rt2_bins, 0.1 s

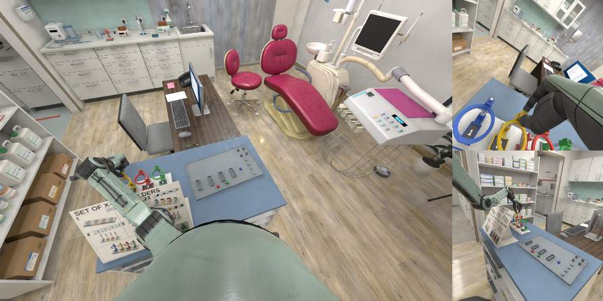R 541 566 170, 3 3 -100, 97 25 4, 1, tips 19 41 148, 22 69 150, 8 54 76, -14 52 68. Base. Camera 106 2 895, 64 2 -77, 3 -100 0

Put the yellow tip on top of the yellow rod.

0 128 128 127 128 128 128 255 128 128 128 128 128 128 128 128 128 128 128 128 128 128 128
